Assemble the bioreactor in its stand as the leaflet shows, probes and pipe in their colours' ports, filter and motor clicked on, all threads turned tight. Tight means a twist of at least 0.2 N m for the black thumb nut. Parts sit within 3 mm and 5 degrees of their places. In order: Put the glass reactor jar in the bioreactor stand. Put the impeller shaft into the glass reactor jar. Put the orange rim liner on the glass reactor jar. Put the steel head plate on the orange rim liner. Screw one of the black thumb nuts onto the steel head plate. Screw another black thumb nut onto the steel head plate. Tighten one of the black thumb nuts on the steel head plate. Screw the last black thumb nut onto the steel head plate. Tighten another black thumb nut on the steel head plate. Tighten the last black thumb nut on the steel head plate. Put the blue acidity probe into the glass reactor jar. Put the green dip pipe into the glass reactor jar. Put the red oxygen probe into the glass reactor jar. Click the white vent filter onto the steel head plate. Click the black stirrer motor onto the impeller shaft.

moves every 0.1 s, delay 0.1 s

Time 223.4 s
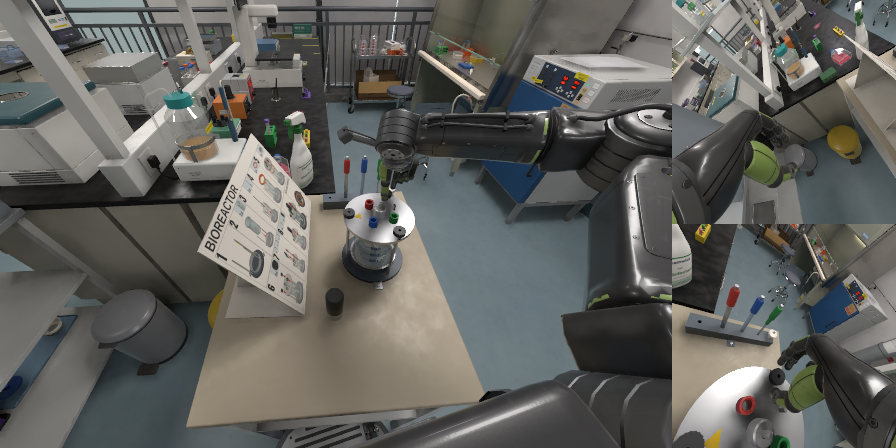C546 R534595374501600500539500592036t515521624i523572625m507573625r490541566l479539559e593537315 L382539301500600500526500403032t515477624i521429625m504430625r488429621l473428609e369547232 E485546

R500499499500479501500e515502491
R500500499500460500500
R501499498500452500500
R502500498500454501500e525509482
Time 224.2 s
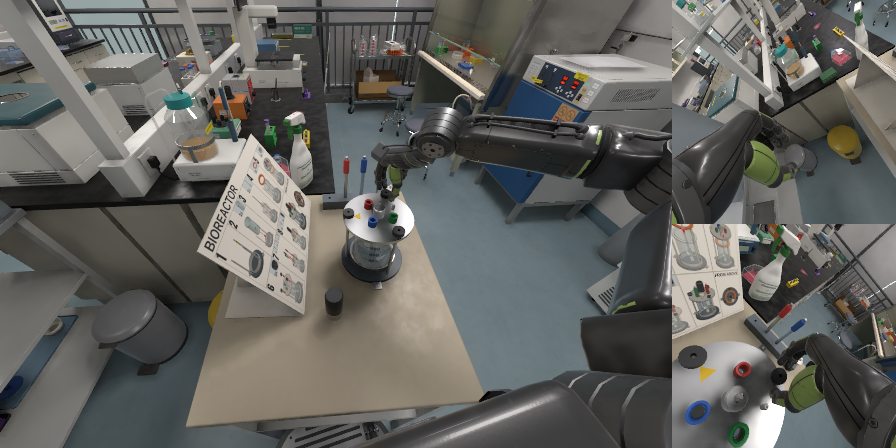C546 R534599374501600500466500594036t515521624i523572625m507573625r490540566l479539559e605542307 L382539301500600500526500403032t515477624i521429625m504430625r488429621l473428609e369547232 E485546

hold
hold
hold
hold
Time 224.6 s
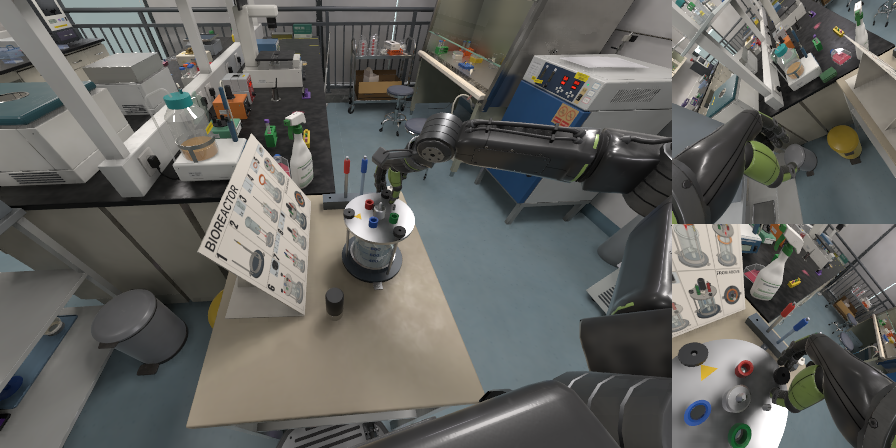C546 R534599374500600500466500594036t515521624i523572625m507573625r490540566l479539559e606542307 L382539301500600500526500403032t515477624i521429625m504430625r488429621l473428609e369547232 E485546

Rt500504500i500496500m500495500
Rt500511500i500488500m500488500
Rt500511500i500488500m500488500
Rt500511500m500495500
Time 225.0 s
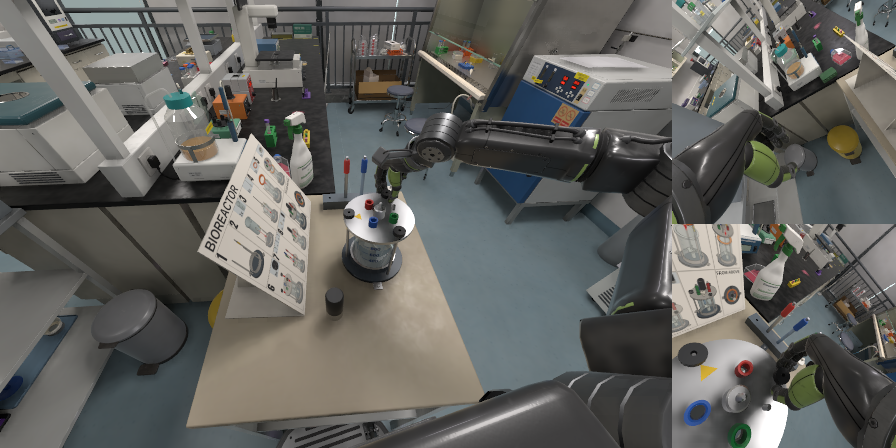C546 R534599374500600500466500594021t515529624i524565626m507566627r490540566l479539559e606542307 L382539301500600500526500403032t515477624i521429625m504430625r488429621l473428609e369547232 E485546

Rt500505498i499496498m499495497r500500499
Rt502520492i498491496m499489494r500500497l500500498
Rt504531485i497483493m499482491
Rt504532485i497482493m499481491r500500497l501500497
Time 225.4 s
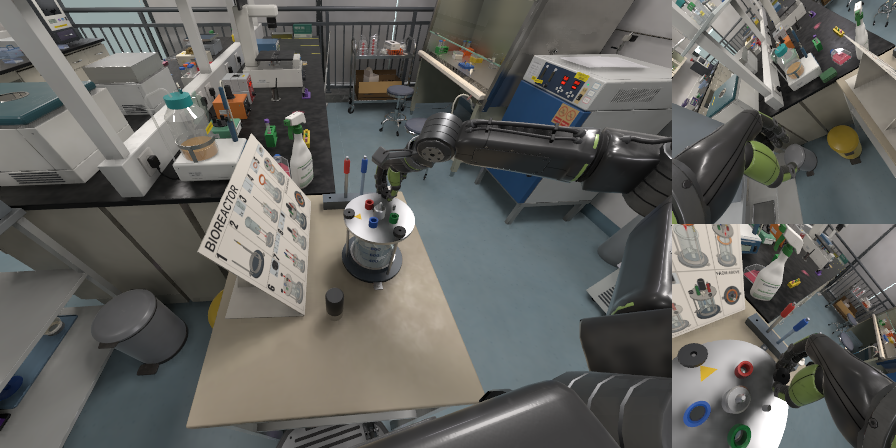C546 R534600374500600500466500594018t516531623i524564625m506566625r490540564l479539558e606542306 L383539301500600500526500403032t515477624i521429625m504430625r488429621l473428609e369547231 E485546

Rt504533485i497481493m499479491r500500497
Rt503532486r500500497l501501498
Rr500500497l500500498
Rt503532485r500500497l500500498
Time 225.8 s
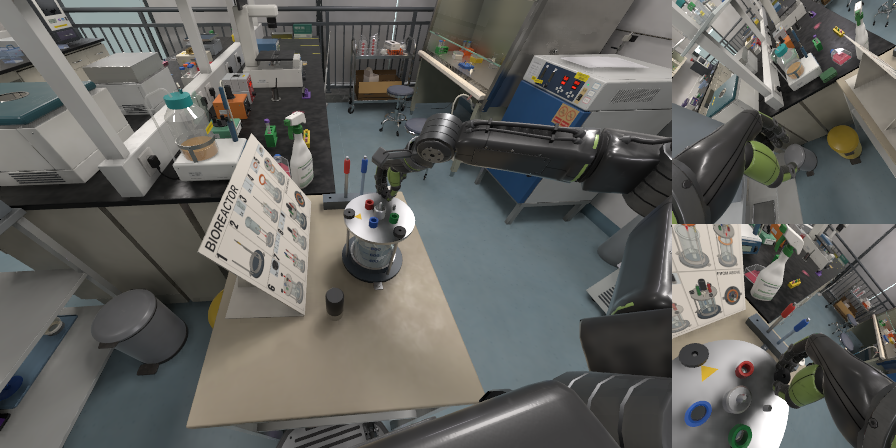C546 R534600373500600500466500594017t515532624i523563625m505565626r490540561l479540555e606542306 L383539301500600500526500403032t515477624i521429625m504430625r488429621l473428609e369547231 E485546

hold
Rr500501497l500501498
hold
R502498499500501500500
R502498499500508500500r500501499l500501499
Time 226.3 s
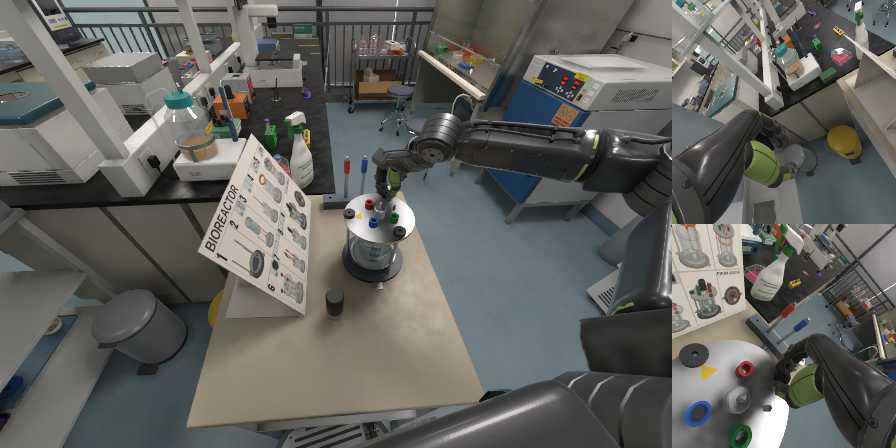C546 R534600373500600500466500594017t515532623i523563625m505565626r490541557l479540552e606542306 L383539301500600500526500403032t515477624i521429625m504430625r488429621l473428609e369547231 E485546

R502498499500515500500
R502498499500522500500
R503498499500527500500m500479490r499501499l500501499e486493510
R503498499501528500500
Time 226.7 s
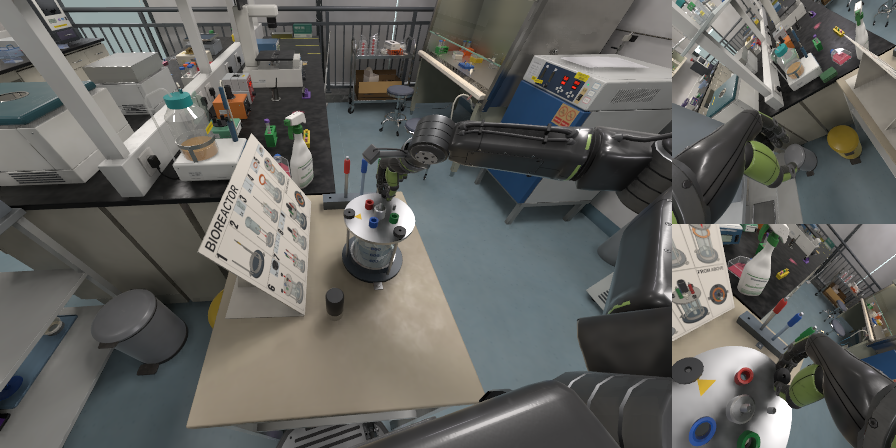C546 R533600373500600500489500599017t512532623i523563625m506565626r490541557l478541552e602540309 L383539301500600500526500403032t515477624i521429625m504430625r488429621l473428609e369547231 E485546

R503498499500526499500
R503498499500517499500t510532486r500501500
R504498499500508500500t513532486
hold
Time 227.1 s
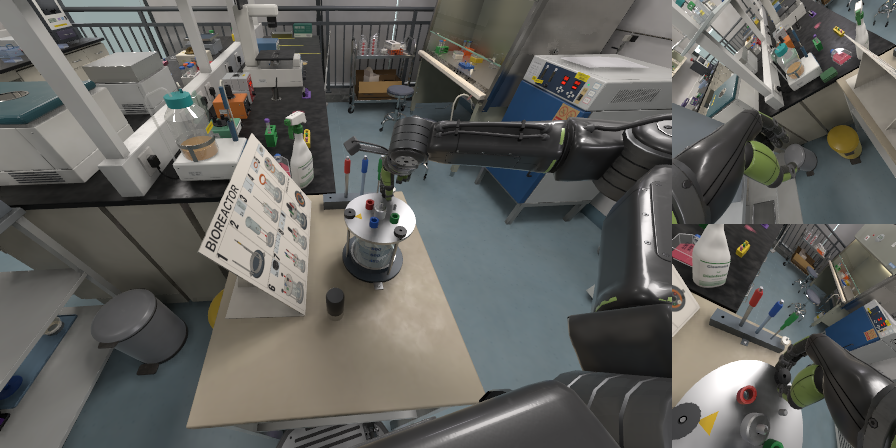C546 R533599373500600501518499598016t507532623i524561625m508566626r490542556l478542551e598539312 L383539301500600500526500403032t515477624i521429625m504430625r488429621l473428609e370547231 E485546

Rt516533485i497485494m497477489
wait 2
Rt510519494i498491497m498487495
Rt501502500i500499500m500499500
Rt500498500i500502500m500502500
Rt500496500i500504500m501504500
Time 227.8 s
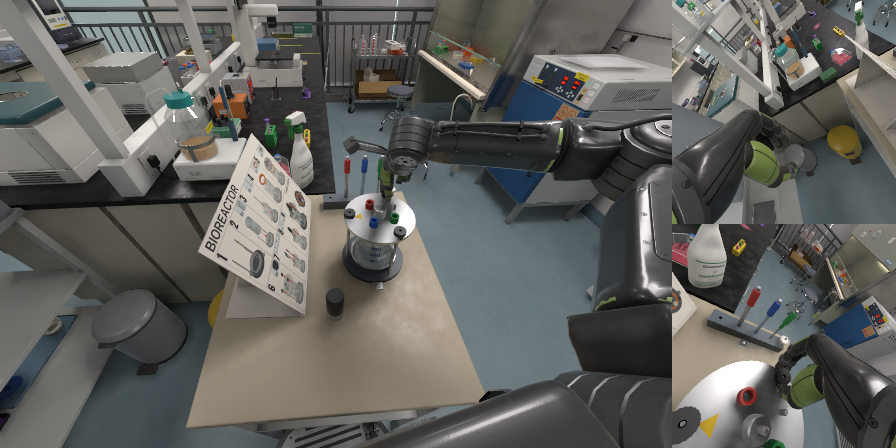C546 R533599373500600501519500598019t507531623i524562625m508567626r490543556l478542551e598539312 L383539301500600500526500403032t515477624i521429625m504430625r488429621l473428609e370547231 E485546

Rt502490500i500508500m500508499r500499502l500499501
R503499499t505491501i499509500m499507499r500500504l501498503
Rt505494501i499508500m498502499r500499503l501498506
Rt505498501i499503500r500498506l500499504
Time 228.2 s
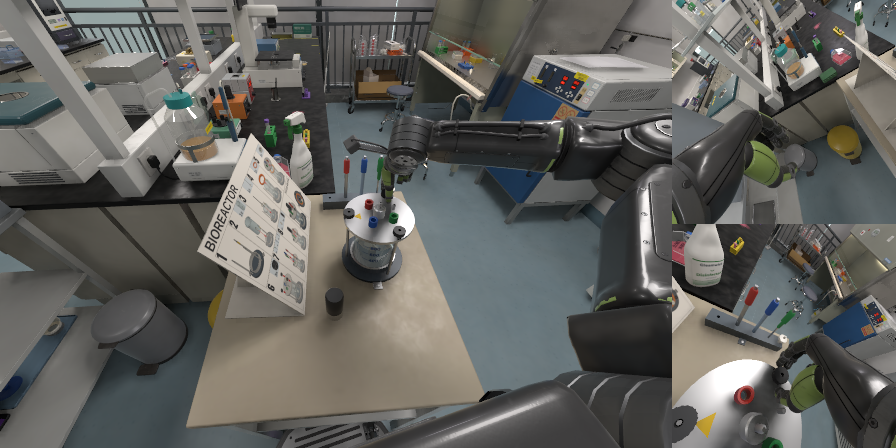C546 R534599374500600500520500598036t511522624i524572625m508575625r490542559l478541553e597539313 L382539301500600500526500403032t515477624i521429625m504430625r488429621l473428609e369547232 E485546

Ri500499500m499498500
Rr500499505l500500502
Rm500499500r500500502
Rr500500502
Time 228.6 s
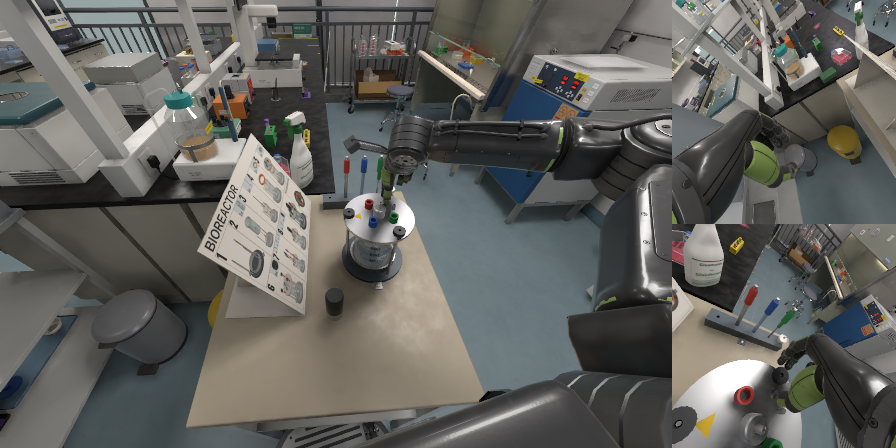C546 R534599374500600500520500598037t514521624i524572625m506573625r490540565l478540557e597539313 L382539301500600500526500403032t515477624i521429625m504430625r488429621l473428609e369547232 E485546

Rl501500501
R501494498t501498500i500502500m500502500
R501482496500502500500l500500501
R501475491500507500500
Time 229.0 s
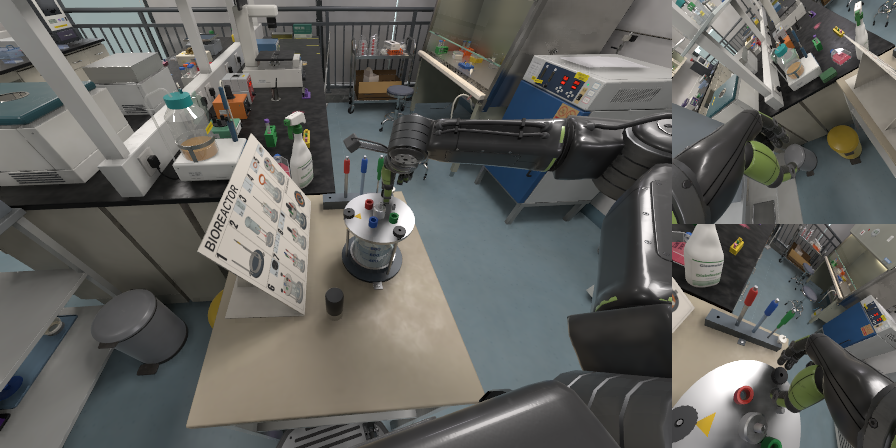C546 R534596373500600500521500598039t515519624i524574625m507574625r490540566l479540558e598538312 L382539301500600500526500403032t515477624i521429625m504430625r488429621l473428609e369547232 E485546

R502477484500513500500l500499501e495487500
R502483479500517500500e493487501
R503486477500519499500
R503489475500520499500
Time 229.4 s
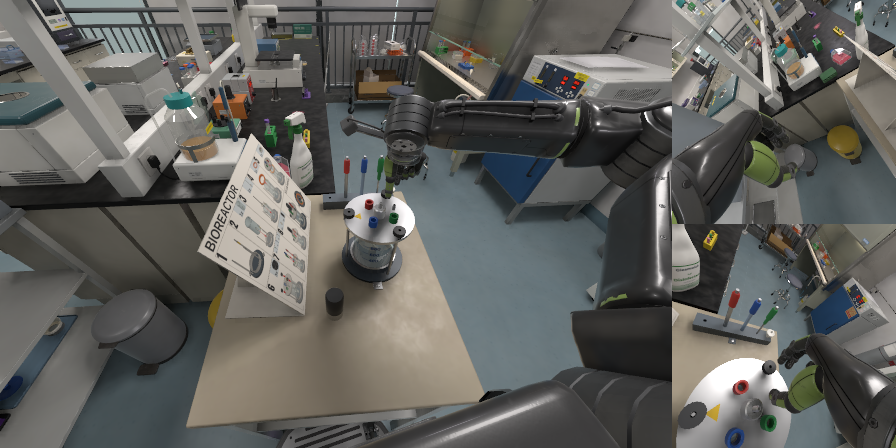C546 R535588365500600500543500590040t515519624i524574625m507575625r490540566l478539559e596533312 L382539301500600500526500403032t515477624i521429625m504430625r488429621l473428609e369547232 E485546

R503492474500520500500
R503497474500519500500
R503500473500519500500e489490503
R503503473500519500500e486482501
